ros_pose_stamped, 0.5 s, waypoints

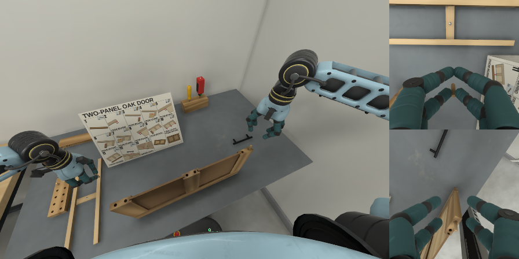R 399 -277 299, -1 0 -100, -71 -71 0, 36, tips 19 -26 131, 19 26 131, -19 26 131, -19 -26 131. L 343 380 162, 1 1 -100, 96 29 1, 0, tips 19 7 130, 19 -7 130, -19 -11 131, -19 9 131. Base. Camera 128 -7 667, 62 -7 -78, -10 -99 0
right_pose: {position: {x: 0.3987, y: -0.2769, z: 0.2995}, orientation: {x: 0.924, y: -0.383, z: -0.005, w: 0.001}}
right_gripper: {position: 0.0356}
right_thumb: {thumb_x: 0.0187, thumb_y: -0.0256, thumb_z: 0.1308}
right_index: {index_x: 0.0186, index_y: 0.0262, index_z: 0.1315}
right_middle: {middle_x: -0.0186, middle_y: 0.0262, middle_z: 0.1310}
right_ring: {ring_x: -0.0186, ring_y: -0.0262, ring_z: 0.1312}
left_pose: {position: {x: 0.3431, y: 0.3796, z: 0.1620}, orientation: {x: 0.597, y: 0.802, z: 0.007, w: 0.000}}
left_gripper: {position: 0.0000}
left_thumb: {thumb_x: 0.0186, thumb_y: 0.0065, thumb_z: 0.1301}
left_index: {index_x: 0.0186, index_y: -0.0071, index_z: 0.1300}
left_middle: {middle_x: -0.0186, middle_y: -0.0108, middle_z: 0.1311}
left_ring: {ring_x: -0.0186, ring_y: 0.0091, ring_z: 0.1311}
base: {forward: 0.0000, left: 0.0000, turn_left: 0.000}

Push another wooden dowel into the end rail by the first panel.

right_pose: {position: {x: 0.3987, y: -0.2770, z: 0.2994}, orientation: {x: 0.924, y: -0.383, z: -0.004, w: 0.001}}
right_thumb: {thumb_x: 0.0187, thumb_y: -0.0254, thumb_z: 0.1311}
right_index: {index_x: 0.0186, index_y: 0.0261, index_z: 0.1315}
right_ring: {ring_x: -0.0186, ring_y: -0.0268, ring_z: 0.1311}
left_pose: {position: {x: 0.3500, y: 0.2372, z: 0.2182}, orientation: {x: 0.593, y: 0.805, z: 0.001, w: -0.002}}
left_thumb: {thumb_x: 0.0186, thumb_y: 0.0045, thumb_z: 0.1300}
left_index: {index_x: 0.0186, index_y: -0.0045, index_z: 0.1289}
left_middle: {middle_x: -0.0186, middle_y: -0.0053, middle_z: 0.1290}
left_ring: {ring_x: -0.0186, ring_y: 0.0039, ring_z: 0.1290}
base: {forward: 0.0000, left: -0.0001, turn_left: 0.000}
